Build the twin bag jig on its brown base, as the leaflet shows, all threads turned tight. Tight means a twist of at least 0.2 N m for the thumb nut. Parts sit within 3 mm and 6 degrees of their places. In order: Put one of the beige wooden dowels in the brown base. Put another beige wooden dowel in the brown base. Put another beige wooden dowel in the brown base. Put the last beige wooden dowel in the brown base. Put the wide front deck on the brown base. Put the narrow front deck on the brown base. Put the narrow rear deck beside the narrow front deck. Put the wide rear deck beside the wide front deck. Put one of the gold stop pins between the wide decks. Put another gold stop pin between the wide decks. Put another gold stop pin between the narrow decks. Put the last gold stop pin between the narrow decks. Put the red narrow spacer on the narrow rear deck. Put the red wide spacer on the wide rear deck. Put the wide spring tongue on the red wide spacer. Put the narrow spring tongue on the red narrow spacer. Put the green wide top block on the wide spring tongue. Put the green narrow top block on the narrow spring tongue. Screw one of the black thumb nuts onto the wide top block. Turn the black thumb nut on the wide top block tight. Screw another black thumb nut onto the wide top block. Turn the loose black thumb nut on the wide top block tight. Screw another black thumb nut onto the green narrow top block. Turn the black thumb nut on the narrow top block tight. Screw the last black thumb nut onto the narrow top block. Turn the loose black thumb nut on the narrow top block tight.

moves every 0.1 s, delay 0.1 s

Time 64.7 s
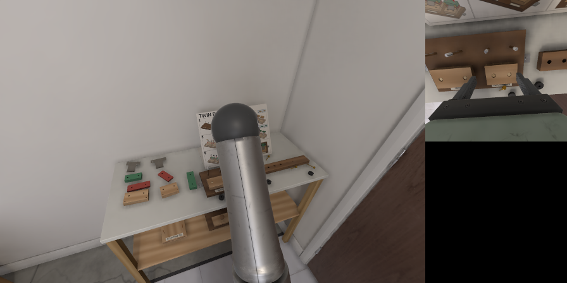C536 R529653397500600500595500531090e509544325

R449499489500498500500
R447500489500498500506
R447500489500498500500
R447500489e477500488
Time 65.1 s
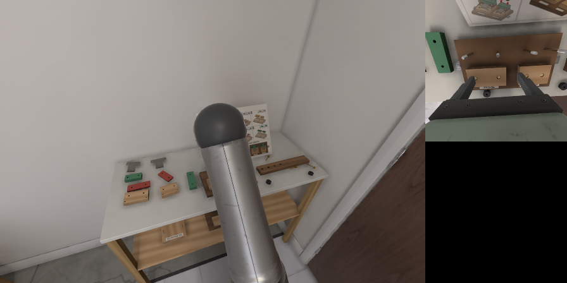C536 R503653392501600500594499533096e500542319

R447500489500498500500
R446500490
R447500490500498501500
R447501489
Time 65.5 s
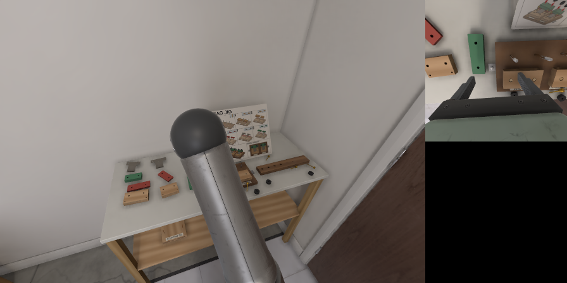C536 R479653387500600500593500536096e491543314

R447500489500498500500
R448501489
R448504490500498500500
R454509491e477512496
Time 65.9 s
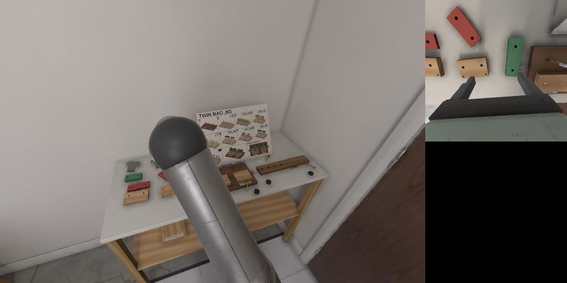C536 R458654383501600500592499538096e481546311

R467512493500499501500e481511499
R481512496
R492507499
hold
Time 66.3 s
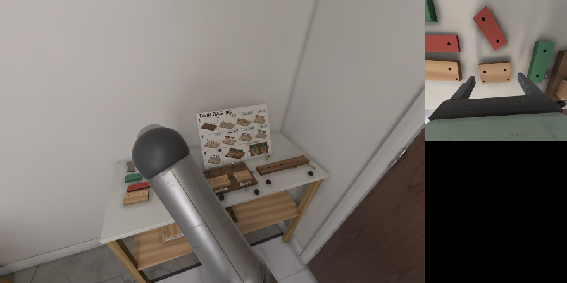C536 R448658381500600500592500539096e476550311

hold
hold
hold
R501505500
R500511500
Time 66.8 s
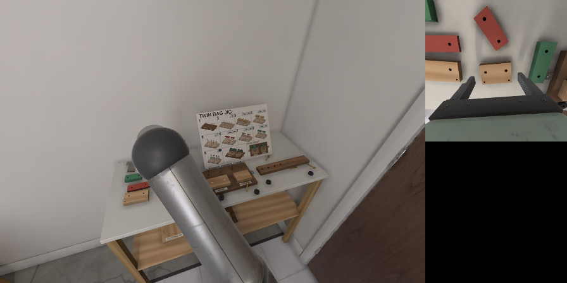C536 R448659381500600500592500539096e476550311

R500516500
R500519499
R500515500
R500508500
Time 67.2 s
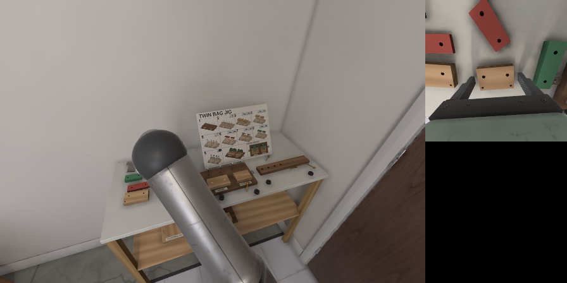C536 R448667381500600500592500539096e474553314

R500503500
R500501500
R500500500500500500472
hold
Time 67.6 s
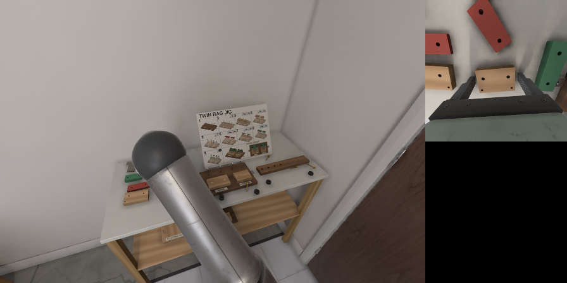C536 R448667381500600500592500539083e474554314

hold
hold
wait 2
R501492501
R503481501
